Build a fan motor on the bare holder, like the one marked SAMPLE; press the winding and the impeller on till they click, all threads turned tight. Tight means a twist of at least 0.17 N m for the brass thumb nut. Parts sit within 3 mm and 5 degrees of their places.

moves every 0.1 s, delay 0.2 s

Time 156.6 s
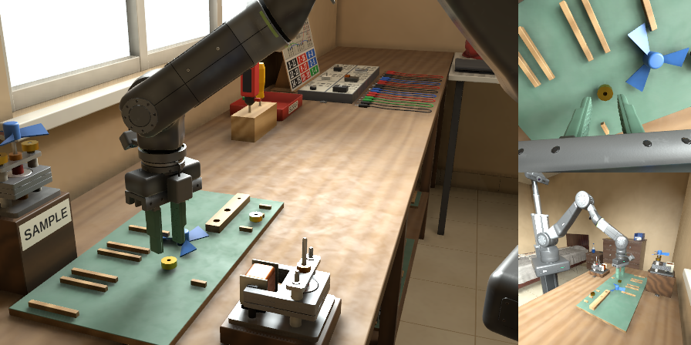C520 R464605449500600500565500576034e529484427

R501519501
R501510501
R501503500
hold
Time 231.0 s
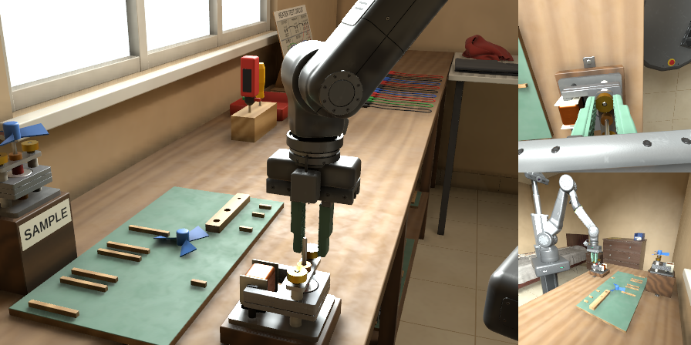C520 R516591419500600500588500453023e564454411

R500499500500534500500
hold
R500499501500502501500
hold
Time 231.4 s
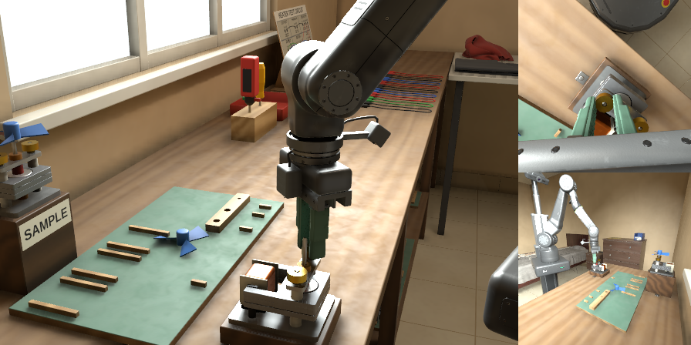C520 R516591419500600500535500406023e564454411

hold
R500499501500499500510
R500499500500499500504
R500498500
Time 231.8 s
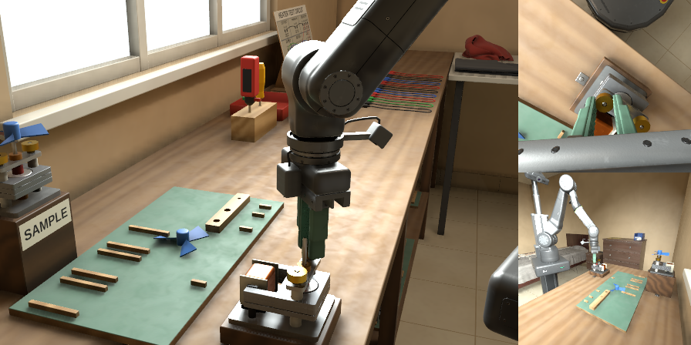C520 R516591419500600500533500406023e564454411

R500495501500494501500
R500491501500486501503
R502493501500469500500
R501497500500453500500
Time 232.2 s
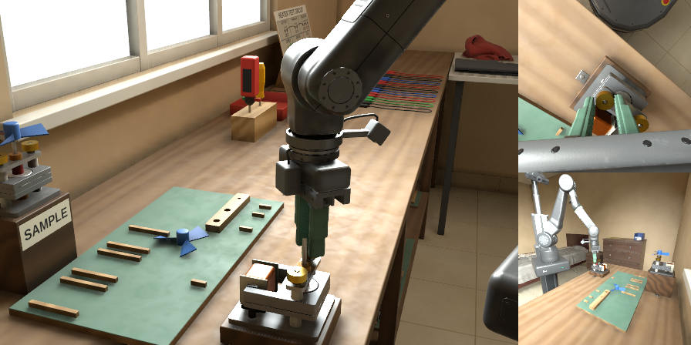C520 R516590419500600500540500408027e565454411

R501500500500446500500
R501500500500445500500
R501500500500444500500
R501500501500444500500
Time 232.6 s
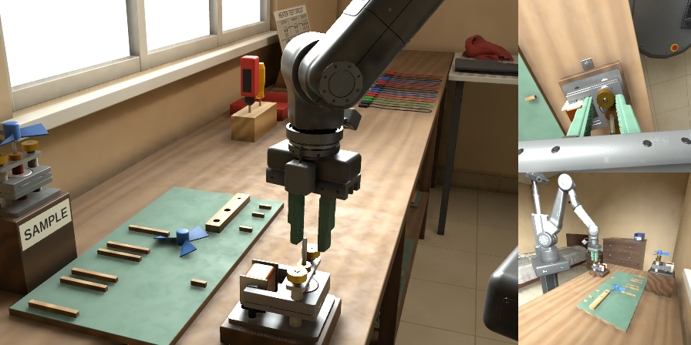C520 R516589419500600500589500454029e566453411

R501500501500444500500
R501499500500445500500
R501499500500445500500
R501499500500444500500
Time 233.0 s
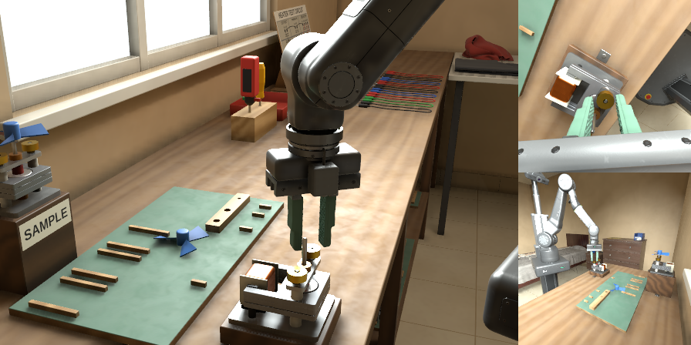C520 R516589419500600500593500536029e566453411

R501500501500444500500
R501500501500445500500
R501499501500445500500
R501499500500444500500
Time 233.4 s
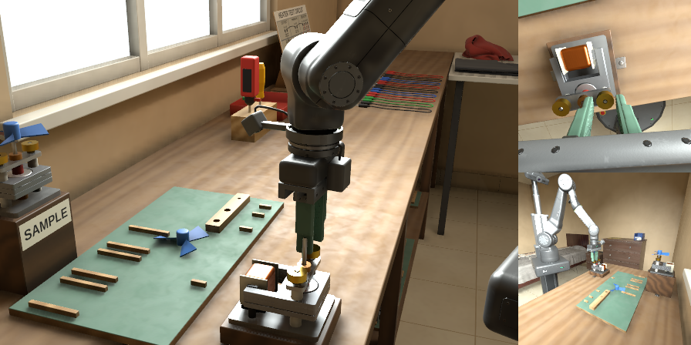C520 R516589419500600500535500593029e566453411

R501499500500444500500
R501500500500445500500
R501500501500445500500
R501500501500444500500
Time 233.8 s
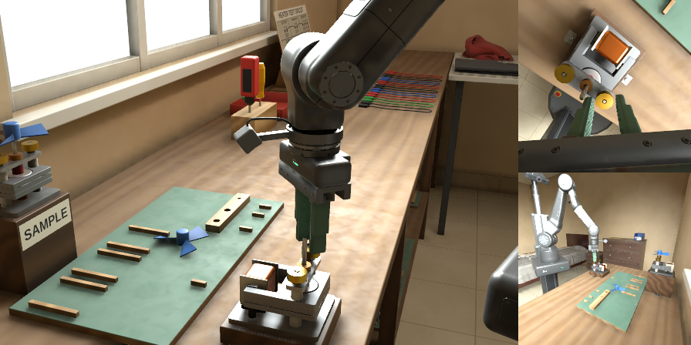C520 R516589419500600500454500589029e566453411

R501499500500444500500
R501499500500445500500
R501499501500445500500
R501500501500448500500
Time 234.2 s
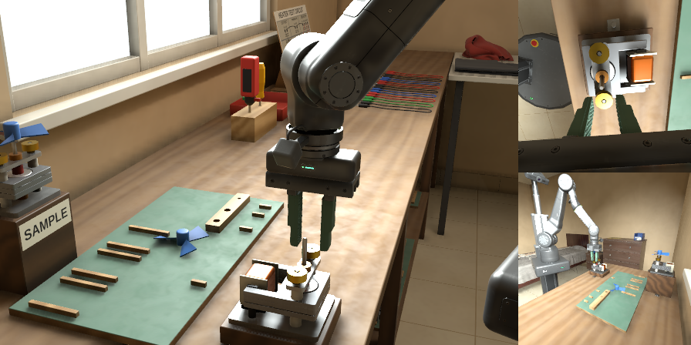C520 R516589419500600500403500525029e566453411

R501504500500467500500
R501507500500488500471
R501505501
hold
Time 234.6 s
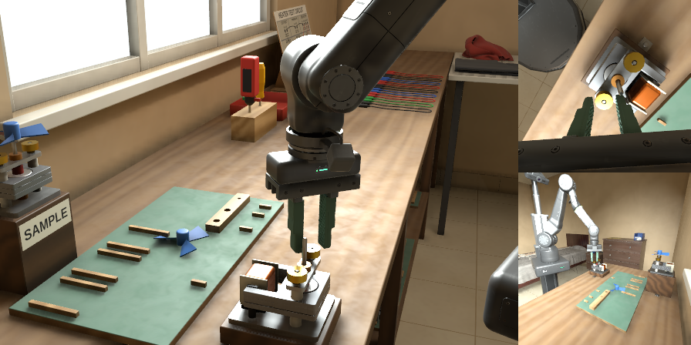C520 R516590419500600500406501466029e566454411

hold
hold
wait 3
R500500500500525501500
R500500500500549501500
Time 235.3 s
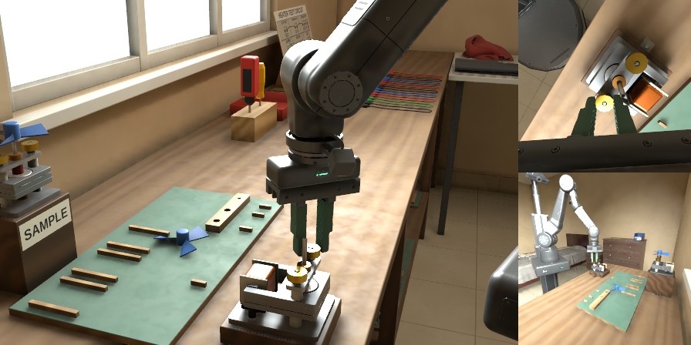C520 R516591419501600500406501466022e564454411

R500500500500557501500
R500500500500558501500
R500500500500559501500
R500500500500559501500
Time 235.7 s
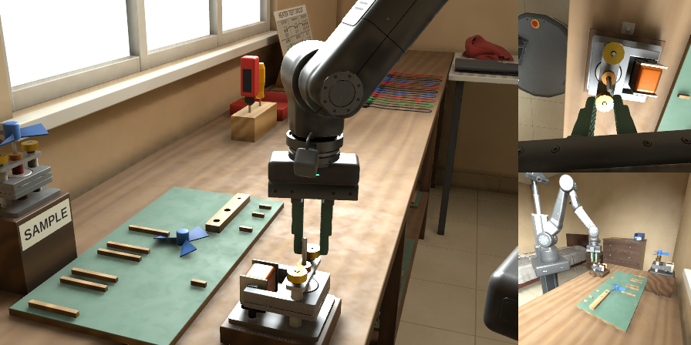C520 R516591420501600500402500522022e564454411

R500500500500559501500
R500500500500559501500
R500500500500558501500
R500500500500558501500
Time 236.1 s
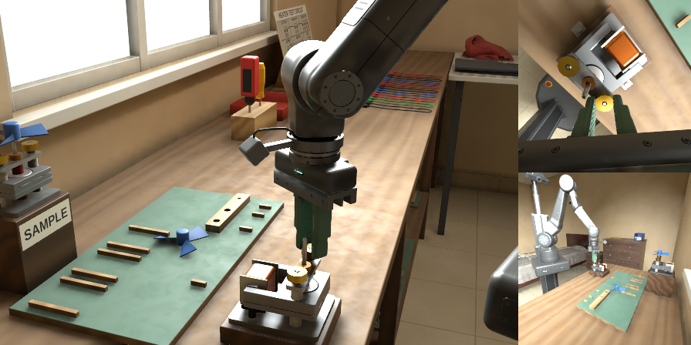C520 R516591419500600500455500589022e564454411

R499500500500558500500
R499500500500556500500
R499500500500547501500
R500500501500536501500
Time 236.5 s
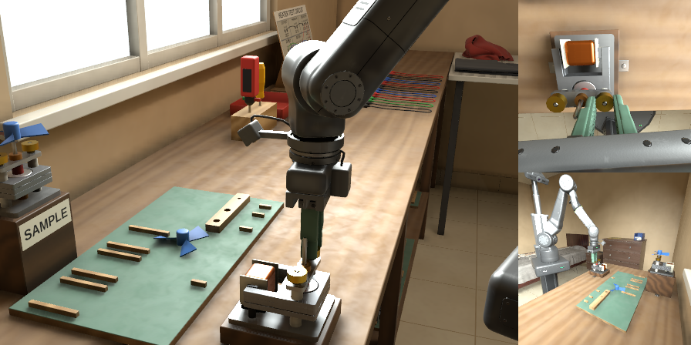C520 R516591419500600500540500592022e564454411

R500500501500531501500
R500500501500530500500
R500500501500530500500
R500500501500530500500
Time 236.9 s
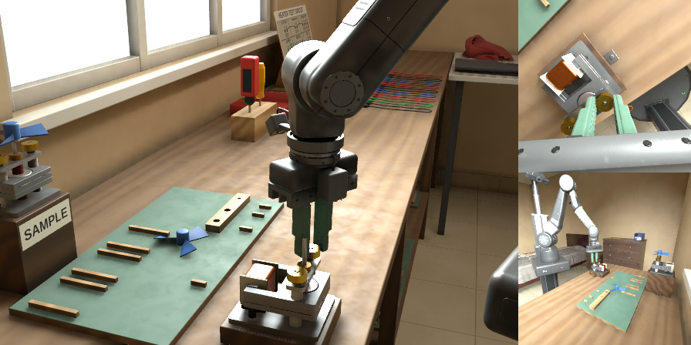C520 R516591419500600500584500554023e564454411

R500500500500530501500
R500500500500530501500
R500500500500530500500
R500500501500529500500
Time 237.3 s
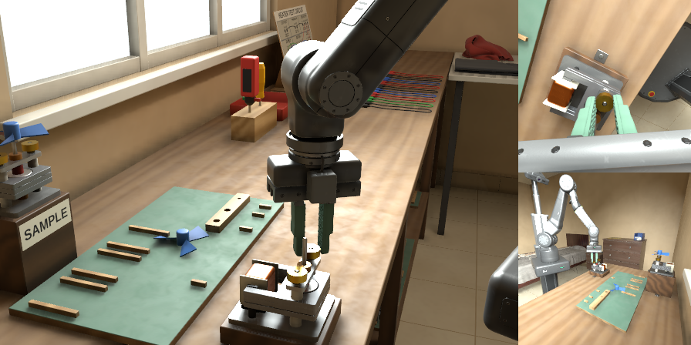C520 R516591419500600500599500514023e564454411

R500500501500519500500
hold
hold
R500499500500500501510
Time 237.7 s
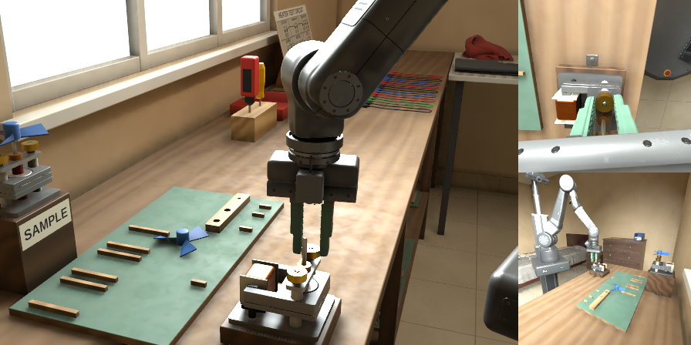C520 R516591419501600500597499477024e564454411

R500499500500500501504
hold
hold
hold
hold
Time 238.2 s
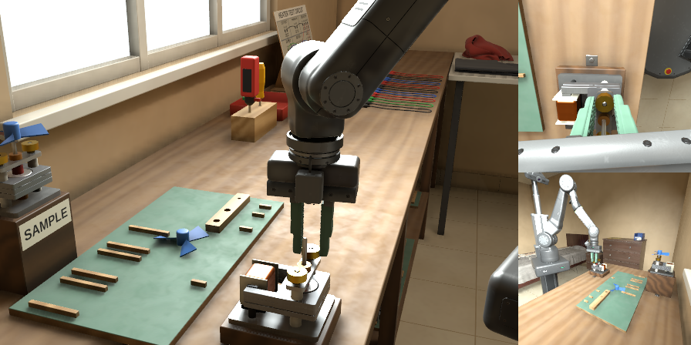C520 R516591419500600500597500476028e564454411

hold
R499489503500501500500
R494479507500502500500
R481481520500505500500
R471491532500509500503
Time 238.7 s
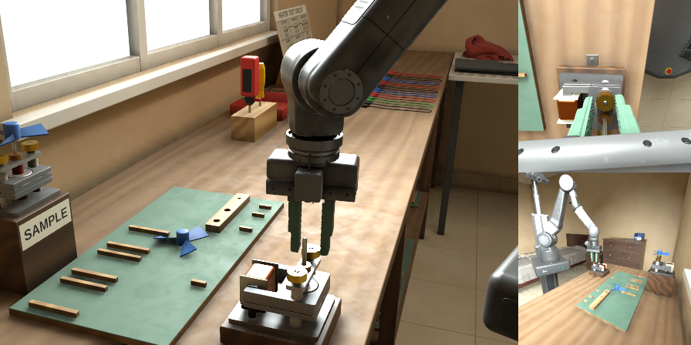C520 R516590420500600500597500475029e566454411

R464500537500510500500
R464505538500510500500
R465509537500511500500
R465510537500511500500
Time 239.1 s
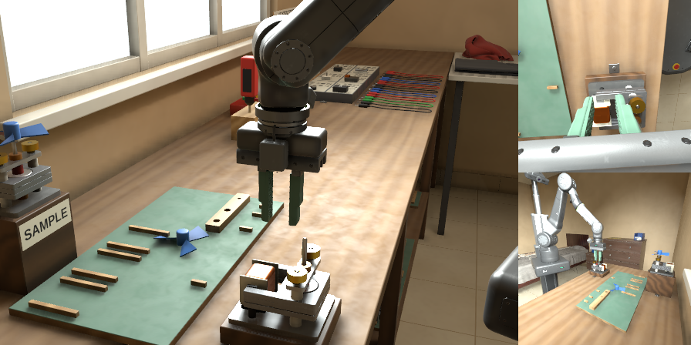C520 R504585431500600500594500465028e562455417

R465512537501510501500
R466514536501510501500
R466515535500510501500
R466516535500510500500
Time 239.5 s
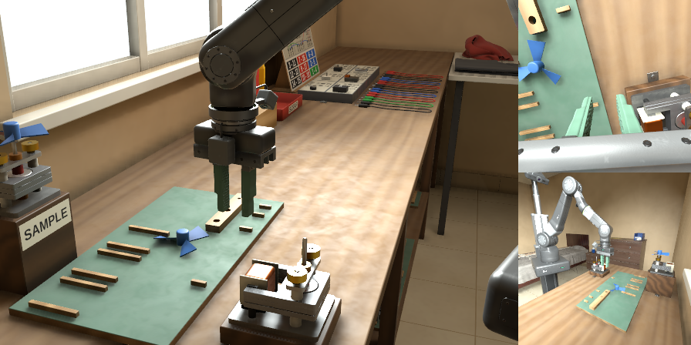C520 R488590448500600500587500450031e549464425

R467518535501510500500
R469519533501509501500
R478516524500507501500
R487511514500504501500
